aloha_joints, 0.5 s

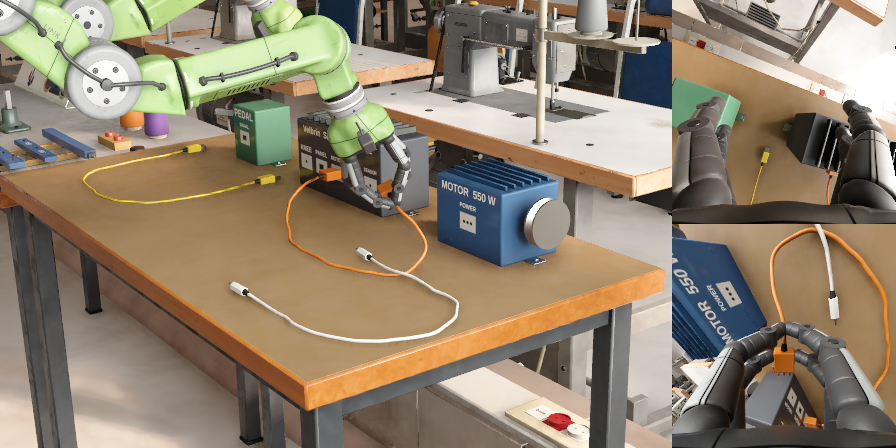R joints 1 -22 56 66 155 89 -13, 551 -201 91, 41 1 -91, -88 24 -40, 0, tips 18 -3 146, 18 6 148, -18 17 146, -18 -18 146. L joints 9 -11 56 67 150 98 -99, 613 282 196, 51 7 -86, 44 -88 19, 126, tips 18 74 147, 18 -74 147, -18 -74 147, -18 74 147. Torso joints 799. Base. Camera -135 -1638 573, 36 88 -31, 92 -39 -3
[0.160, -0.187, 0.979, 1.177, 2.625, 1.715, -1.736, 1.00, 0.018, 0.074, 0.147, 0.018, -0.074, 0.147, -0.018, -0.074, 0.147, -0.018, 0.074, 0.147, 0.013, -0.387, 0.969, 1.145, 2.699, 1.545, -0.224, 0.00, 0.018, -0.003, 0.146, 0.018, 0.006, 0.148, -0.018, 0.017, 0.146, -0.018, -0.018, 0.146, 0.799, 0.000, 0.000, 0.000]

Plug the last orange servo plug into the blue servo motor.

[0.159, -0.187, 0.971, 1.175, 2.629, 1.702, -1.730, 1.00, 0.018, 0.074, 0.147, 0.018, -0.074, 0.147, -0.018, -0.074, 0.147, -0.018, 0.074, 0.147, 0.113, -0.374, 0.935, 1.160, 2.690, 1.564, 0.276, 0.00, 0.018, 0.024, 0.129, 0.018, -0.033, 0.119, -0.018, -0.021, 0.124, -0.018, 0.019, 0.125, 0.802, 0.000, 0.000, 0.000]
